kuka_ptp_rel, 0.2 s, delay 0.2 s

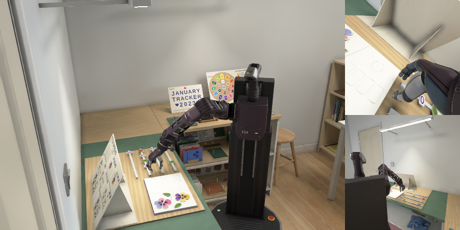R joints 118 8 128 108 -58 -30 -82, 413 -487 871, 3 7 -100, 52 -85 -5, 37, tips 13 14 105, 20 64 106, 5 64 106, -8 33 55, -18 32 50. Torso joints 594. Base. Camera 1830 17 1819, -89 -25 -39, -26 97 -3

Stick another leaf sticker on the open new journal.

PTP_REL {A1 0.79, A2 4.40, A3 -0.28, A4 -1.24, A5 0.08, A6 6.75, A7 6.14}
GRIP(37.1)
